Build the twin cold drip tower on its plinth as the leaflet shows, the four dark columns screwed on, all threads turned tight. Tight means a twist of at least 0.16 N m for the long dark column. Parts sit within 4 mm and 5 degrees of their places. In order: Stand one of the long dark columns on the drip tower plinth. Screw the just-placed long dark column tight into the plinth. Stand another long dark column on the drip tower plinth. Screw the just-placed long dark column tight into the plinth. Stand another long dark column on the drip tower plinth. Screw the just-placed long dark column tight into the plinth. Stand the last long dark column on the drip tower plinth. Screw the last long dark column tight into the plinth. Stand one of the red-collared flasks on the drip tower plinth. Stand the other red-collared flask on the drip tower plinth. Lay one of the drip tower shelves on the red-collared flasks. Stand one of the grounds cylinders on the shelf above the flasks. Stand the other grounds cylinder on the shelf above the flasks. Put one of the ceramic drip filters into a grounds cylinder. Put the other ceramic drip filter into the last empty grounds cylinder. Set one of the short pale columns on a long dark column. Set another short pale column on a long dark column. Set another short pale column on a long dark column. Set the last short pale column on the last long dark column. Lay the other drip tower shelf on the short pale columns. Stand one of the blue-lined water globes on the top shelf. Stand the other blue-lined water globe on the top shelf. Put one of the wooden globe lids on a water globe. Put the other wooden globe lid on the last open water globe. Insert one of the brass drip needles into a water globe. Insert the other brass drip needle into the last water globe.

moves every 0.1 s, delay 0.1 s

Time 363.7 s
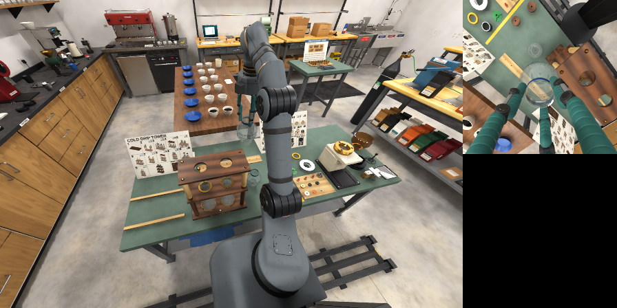C546 R513600400500600501522501402052e526553348

R456489468
R455493466e484492479
R456497467e486494481
R456499467e485495481
R456501467e484496483
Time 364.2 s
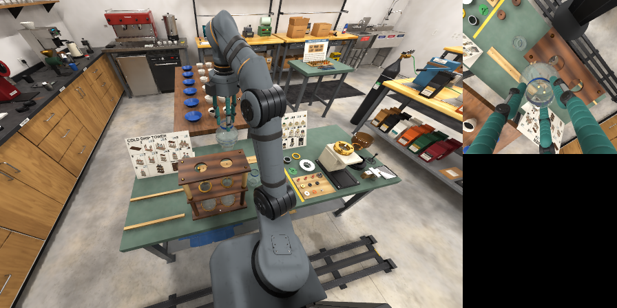C546 R489596383500600501522501402052e516549337

R456501467e483498484
R457501468500500501500e481499486
R461501471e482500489
R472506479
R484510488
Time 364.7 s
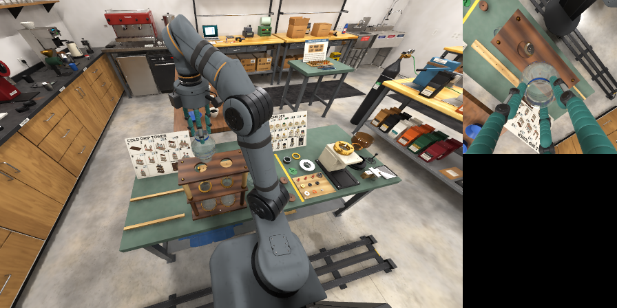C546 R467597366500600501522501402052e507548330

R494507495
hold
hold
hold
R500506499
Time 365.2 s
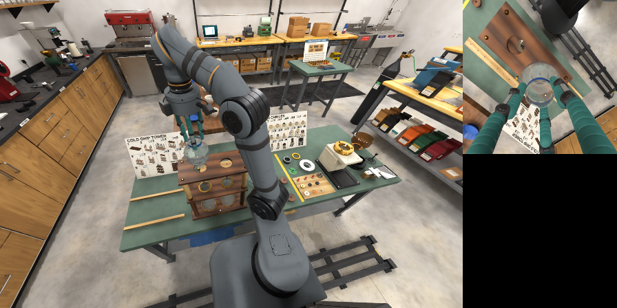C546 R464599363500600500522500402052e507548330

R500513498
R501513498
R501509499
R500508500
R500509500
